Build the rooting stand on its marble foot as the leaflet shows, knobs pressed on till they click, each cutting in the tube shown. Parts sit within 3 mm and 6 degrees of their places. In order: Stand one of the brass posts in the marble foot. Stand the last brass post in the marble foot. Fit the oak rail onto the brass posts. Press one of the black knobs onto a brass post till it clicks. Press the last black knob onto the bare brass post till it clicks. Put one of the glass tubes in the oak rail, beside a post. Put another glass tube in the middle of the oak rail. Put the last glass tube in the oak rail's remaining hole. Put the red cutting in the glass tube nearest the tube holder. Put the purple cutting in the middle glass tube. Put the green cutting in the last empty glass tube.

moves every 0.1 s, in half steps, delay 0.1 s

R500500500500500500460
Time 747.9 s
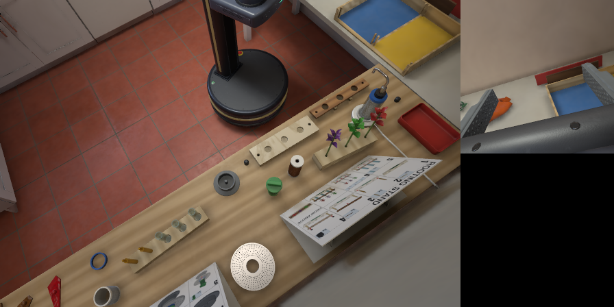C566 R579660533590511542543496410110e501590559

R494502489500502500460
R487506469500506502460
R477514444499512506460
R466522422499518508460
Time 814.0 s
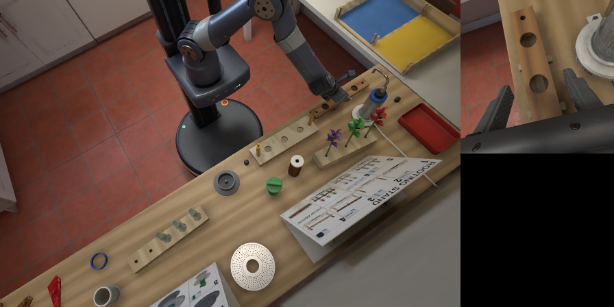C566 R591738419554577535555500416066e515623417

hold
hold
R501510503
R504526506
R507540508502500501500
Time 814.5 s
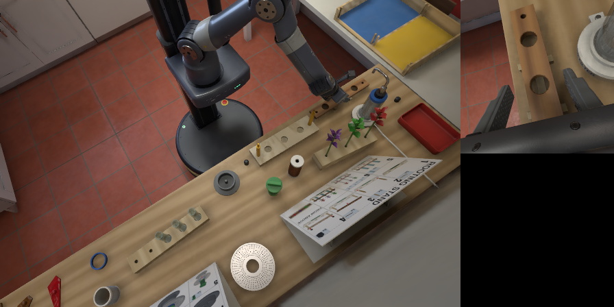C566 R591740420554577535555500416066e515623417

R507544508
R506538507
R505528504
R501514503
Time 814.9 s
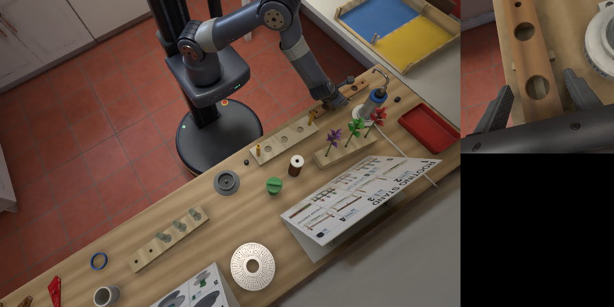C566 R593750421553577536555501416066e521631416

hold
hold
R497498501500500500460
R498498499500500500460
R498498499500500500460
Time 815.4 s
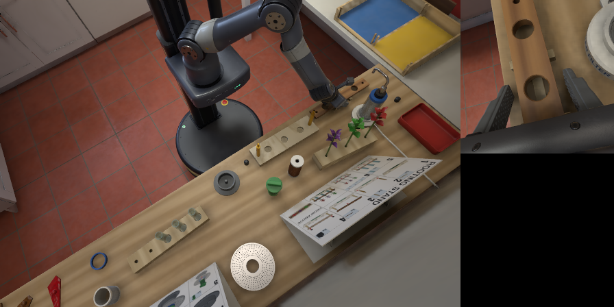C566 R593750421553577536555501416058e522632416

R497498501500500500460
R497498501500500500460
R497498501500500500490
R498496499500500500490
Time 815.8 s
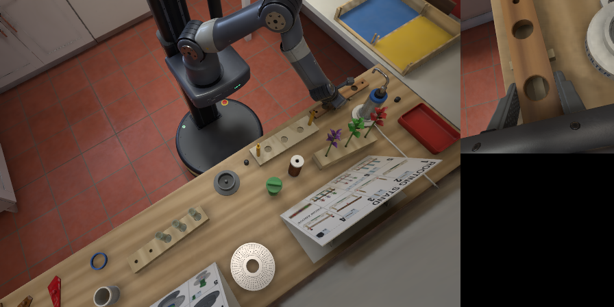C566 R594750421553577536555501416044e522632416

R498482499500500500490
R496462500
R491440500
R482428500500502500500
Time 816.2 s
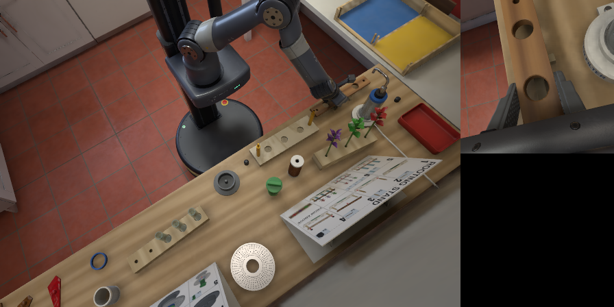C566 R593743421553577536554501416044e518626417

R463420498500504500500
R443420495500506500500
R428428488
R420440478500502500500
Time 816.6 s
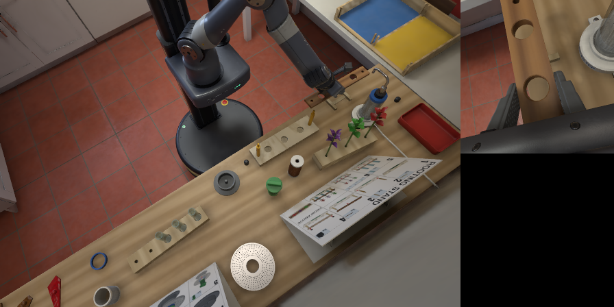C566 R582726420555577534551501414044e504612420

R416452467
R413464459
R413476450
R414484444500498500500
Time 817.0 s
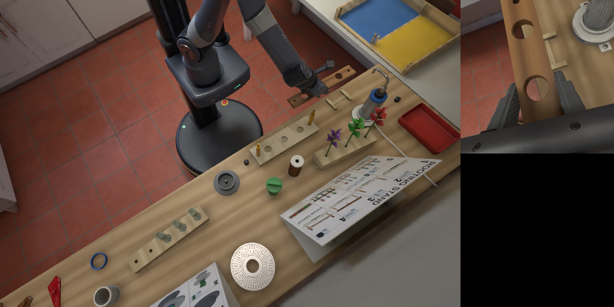C566 R563718411555577533551501414044e490603418

R419490437
R424496431498498499500
R430502427
R439506432
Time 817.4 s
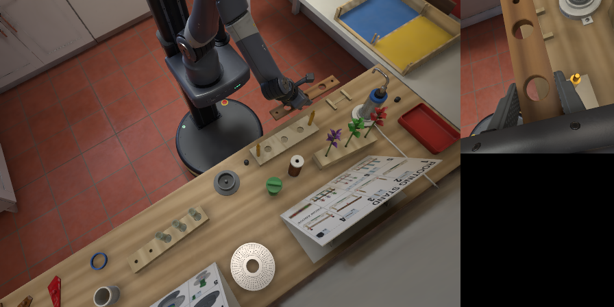C566 R547716396555576533552500415044e481602412

R457506446
R472504465
R486502482
hold
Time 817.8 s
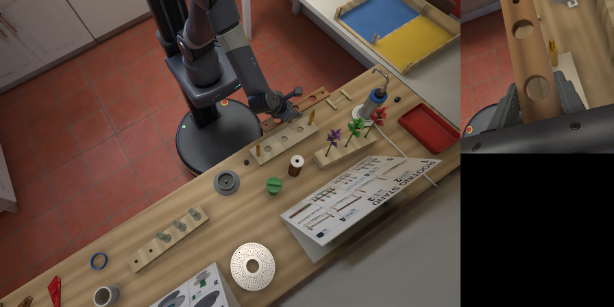C566 R540717388555576534552500415044e478603407

hold
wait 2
R490500484500498500500
R480502468
R473502454
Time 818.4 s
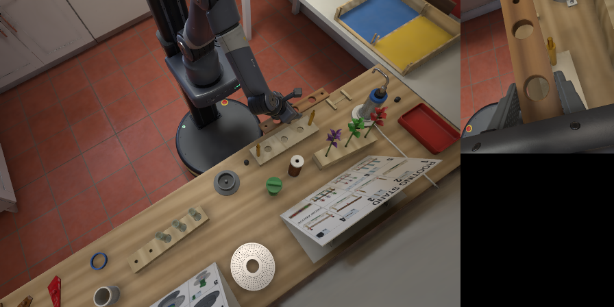C566 R539718386555577534553500415044e478603405

R471504449501500503500
R473508454
R477512465
R486514482
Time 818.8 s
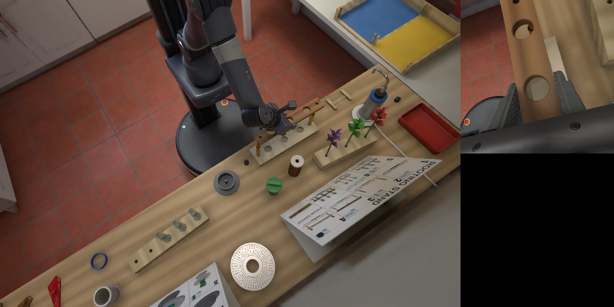C566 R534719375554577534553501415044e476606398

R496516494
R500516500
R499514502
hold
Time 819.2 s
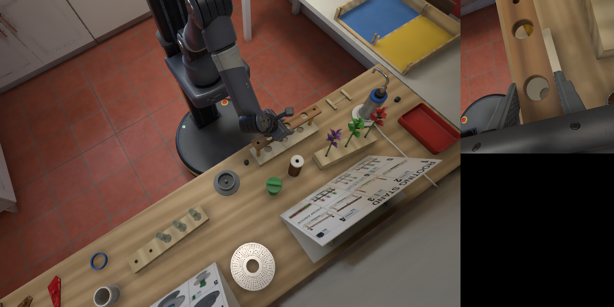C566 R533723374554577534553501415044e477608396

hold
hold
R499506502
R500514500
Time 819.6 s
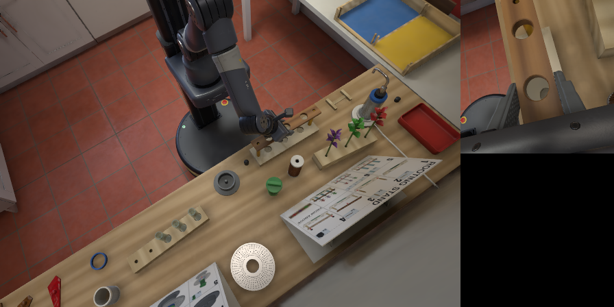C566 R533724374554577534553501415044e477609395

R498518499
R497514501
R497506501
R497502501500500500514
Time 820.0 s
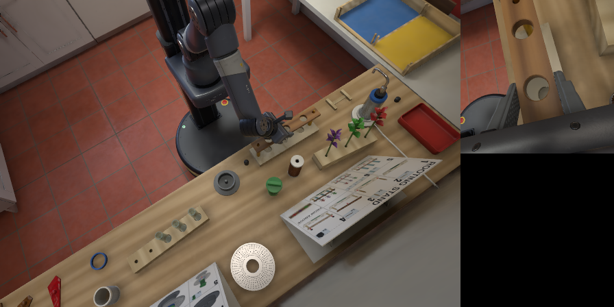C566 R533727374554577534553501415044e478610393

hold
hold
hold
R499496502
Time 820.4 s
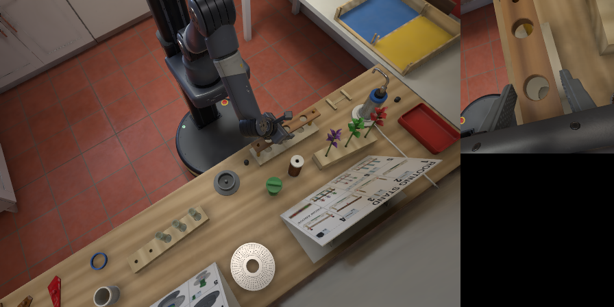C566 R532728374554577534553501415058e478611393

R496482498
R495462497
R503440499501502498500
R520426505502504496482
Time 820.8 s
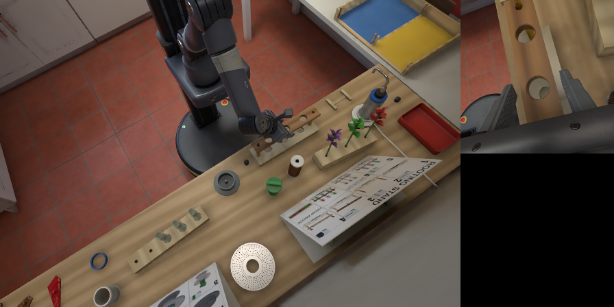C566 R533720373554577534552501415058e476607398

R549432519503510495500
R573446532503514493500
R582458547503520493500
R581464558503524493500
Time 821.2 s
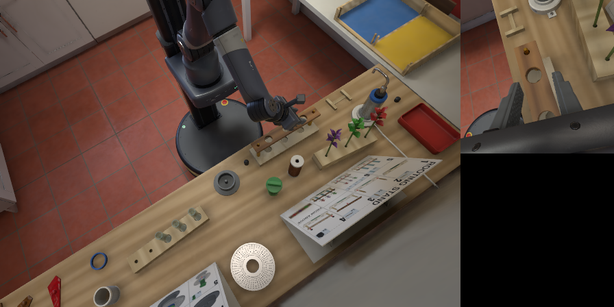C566 R547708380561574530543501410040e477601408

R576468564502526492500
R571472569502528492500
R568474572502528492500
R567476574502528492500
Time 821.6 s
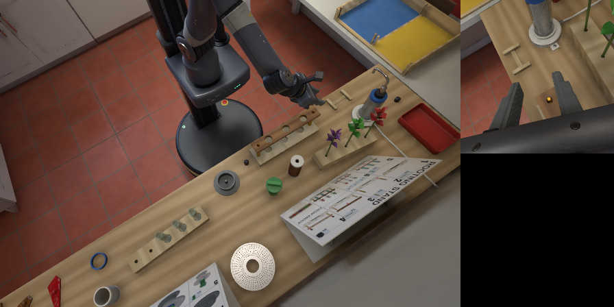C566 R564702395569570517524500403040e478597421

R565476573501528494500
R563476572500528496500
R565478573501530494500
R568486572501530494500
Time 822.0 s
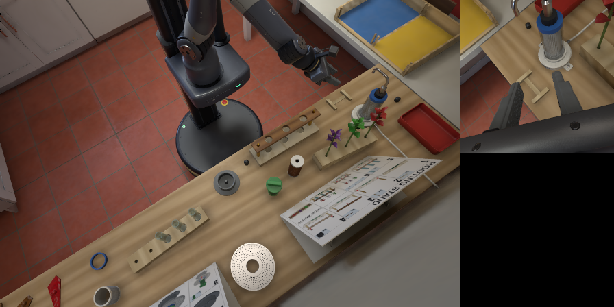C566 R579697411574567501502500400040e481596432

R573496565500528496500
R581504558500528496500
R585514545499528493500
R589524536498526490500
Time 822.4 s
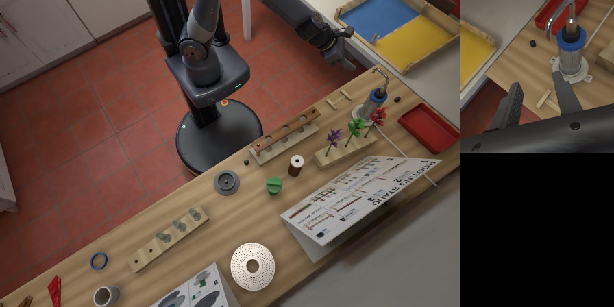C566 R596699424575564485480500402040e493600439

R591534523498522490500
R590542511497518492500
R586550501498516495500
R585556494498514495500
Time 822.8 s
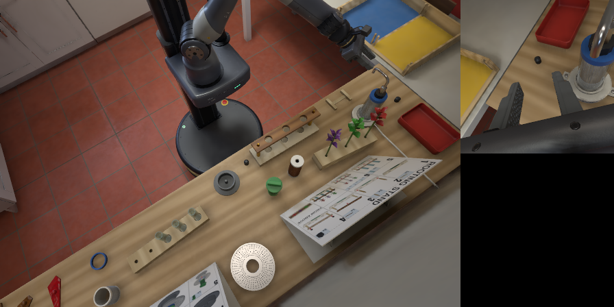C566 R616709428575560472465500406040e511613444

R581562487498510495500
R577564481498508495500
R574566475498508495500
R572568470497508496500
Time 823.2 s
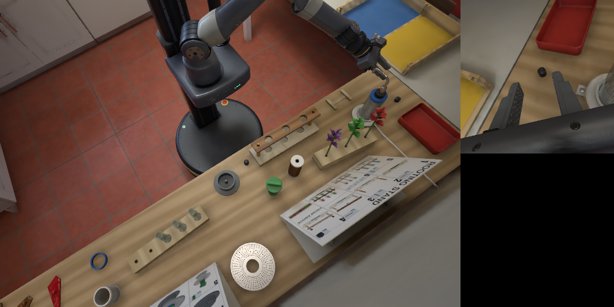C566 R633723425574557466458500409040e527632445

R568566468497506496500
R561560469
R545544475499502497500
R529528481
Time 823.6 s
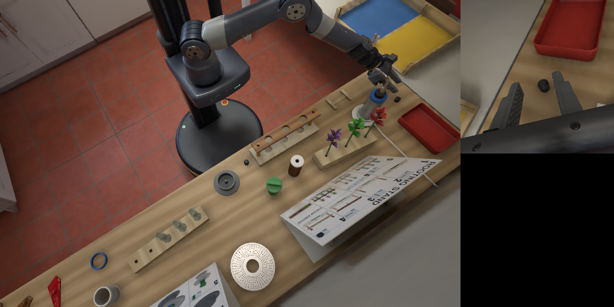C566 R647737420574556462454500411040e536651443

R512512488
hold
hold
hold
